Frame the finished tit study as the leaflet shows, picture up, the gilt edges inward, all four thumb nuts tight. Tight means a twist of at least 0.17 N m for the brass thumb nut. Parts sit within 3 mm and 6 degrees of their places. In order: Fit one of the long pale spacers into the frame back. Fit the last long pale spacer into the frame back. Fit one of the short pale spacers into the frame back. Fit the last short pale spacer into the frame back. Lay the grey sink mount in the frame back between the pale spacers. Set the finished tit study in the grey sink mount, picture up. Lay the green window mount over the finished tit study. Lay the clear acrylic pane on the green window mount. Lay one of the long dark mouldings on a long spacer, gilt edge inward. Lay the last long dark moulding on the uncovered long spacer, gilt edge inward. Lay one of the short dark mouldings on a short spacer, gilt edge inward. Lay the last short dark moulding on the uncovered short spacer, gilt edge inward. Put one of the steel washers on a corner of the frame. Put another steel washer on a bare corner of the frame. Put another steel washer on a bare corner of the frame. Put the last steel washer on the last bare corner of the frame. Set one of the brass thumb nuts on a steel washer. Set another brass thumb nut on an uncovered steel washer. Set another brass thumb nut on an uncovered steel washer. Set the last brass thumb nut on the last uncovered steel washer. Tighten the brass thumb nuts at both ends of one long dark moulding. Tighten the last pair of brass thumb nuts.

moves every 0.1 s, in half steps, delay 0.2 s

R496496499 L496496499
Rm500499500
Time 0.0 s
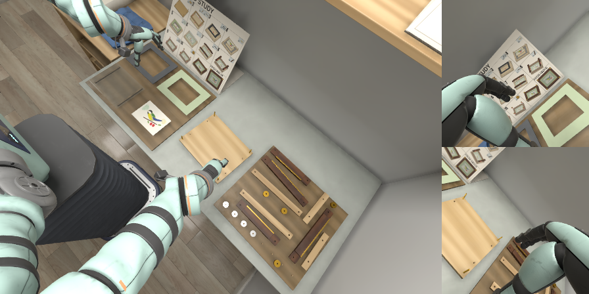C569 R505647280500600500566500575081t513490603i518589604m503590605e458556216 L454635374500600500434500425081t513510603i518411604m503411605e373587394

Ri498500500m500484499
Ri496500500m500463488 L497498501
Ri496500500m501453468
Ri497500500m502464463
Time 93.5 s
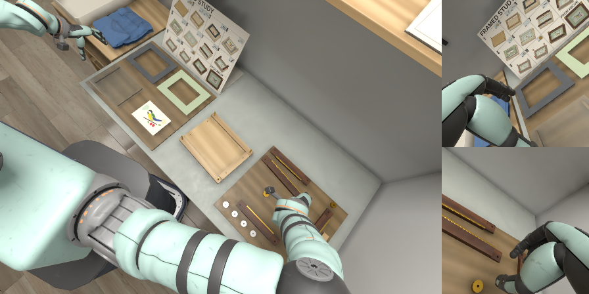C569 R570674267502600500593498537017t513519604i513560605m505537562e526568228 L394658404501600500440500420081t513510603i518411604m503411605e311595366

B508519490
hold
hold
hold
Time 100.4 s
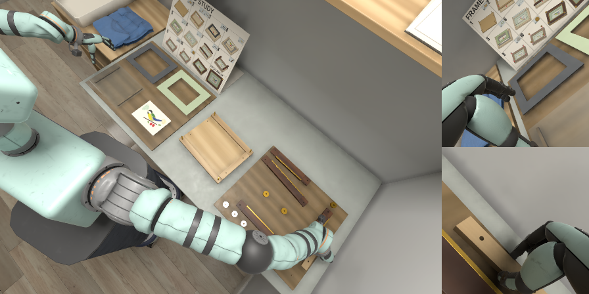C569 R610713224500600500573500431010t513524604i513555605m505537556e530631233 L393678411500600500437500422081t513510603i518411604m503411605e306621378

R497460500t501510497m500501498
R497446500
R497436500
R497438500
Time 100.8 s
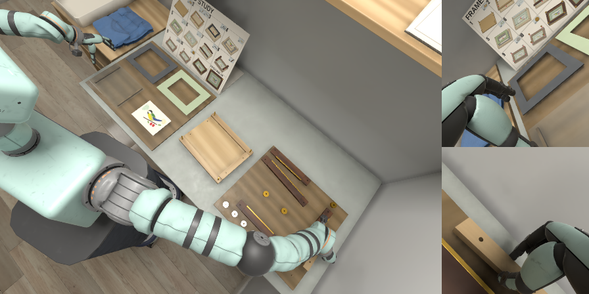C569 R610707224500600500573500431010t513523604i513555605m505537553e529624231 L393678411500600500437500422081t513510603i518411604m503411605e306621378

R499460499
R499484499500500500500
hold
hold
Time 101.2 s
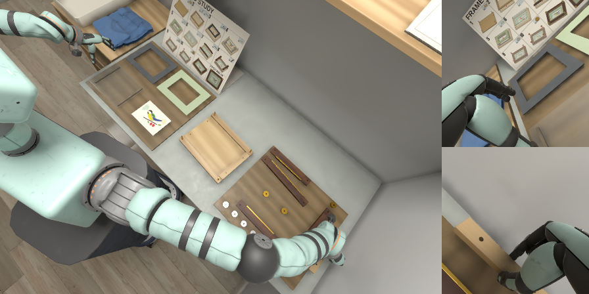C569 R610698224500600500573500431010t513524604i513555605m505538553e528618231 L393678411500600500437500422081t513510603i518411604m503411605e306621378

R468496530500478500500
R437494564499454499500
R422492578500446500500
R421494579501444501500
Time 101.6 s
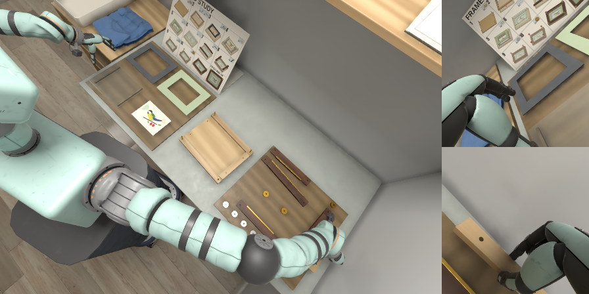C569 R605698231501600499583498444010t513524604i513555605m505538553e526609231 L394678411500600500437500422081t513510603i518411604m503411605e306621378

R422496578501444501500
R422498578503446503500
R422498578503446503500
R424498577501444501500
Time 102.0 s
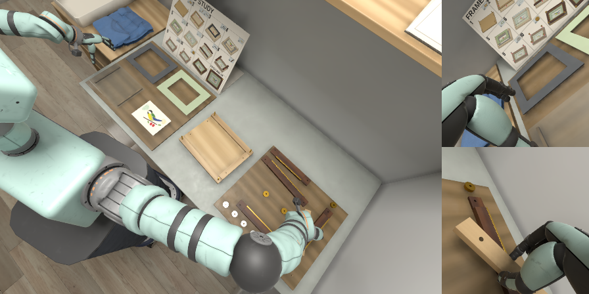C569 R590697246502600499597498478010t513524604i513555605m505538553e522596233 L393678411500600500437500422081t513510603i518411604m503411605e306621378

R424496577501444501500
R425496578503446503500
R425496578503446503500
R425496578501444501500
